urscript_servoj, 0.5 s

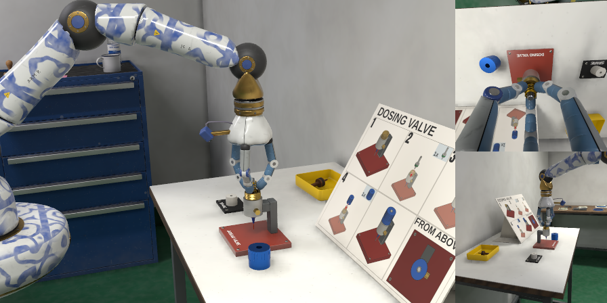R joints 7 40 -18 72 12 69 -78, 588 -172 947, 0 0 -100, 61 79 0, 15, tips 0 -16 147, 12 7 147, -15 8 147. Torso joints 487. Camera 144 -1215 1351, 34 90 -28, 93 -36 -4
servoj([0.1278, 0.7068, -0.3148, 1.2609, 0.2163, 1.2077, -1.3599])
rq_move(227)
set_thumb([0.000, -0.016, 0.147])
set_index([0.012, 0.007, 0.147])
set_middle([-0.015, 0.008, 0.147])
set_torso([0.487])

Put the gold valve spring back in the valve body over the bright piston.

servoj([0.1279, 0.7054, -0.3145, 1.2577, 0.2153, 1.2120, -1.3605])
rq_move(215)
set_thumb([0.000, -0.020, 0.147])
set_index([0.016, 0.009, 0.147])
set_middle([-0.018, 0.010, 0.147])
